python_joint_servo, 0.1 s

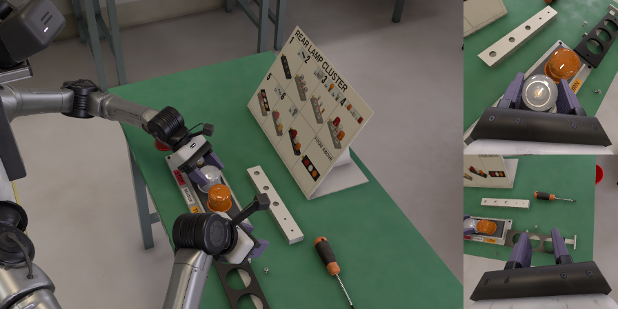R joints 53 70 -38 129 -117 74 39, 499 -329 1061, 70 16 -70, 23 -97 0, 36. L joints 50 32 -60 107 -125 51 6, 552 22 894, 43 -67 -61, -84 -54 0, 56. Torso joints 278. Base. Camera 169 -932 1979, 30 65 -70, 91 -41 1
right.servo_j([0.922, 1.230, -0.661, 2.245, -2.050, 1.291, 0.676])
right.gripper.move(0.036)
left.servo_j([0.880, 0.556, -1.055, 1.863, -2.189, 0.897, 0.102])
left.gripper.move(0.056)
torso.move(0.278)
base.move(0.000, 0.000, 0.000)

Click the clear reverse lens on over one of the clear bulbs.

left.servo_j([0.882, 0.558, -1.055, 1.864, -2.184, 0.897, 0.098])
left.gripper.move(0.066)
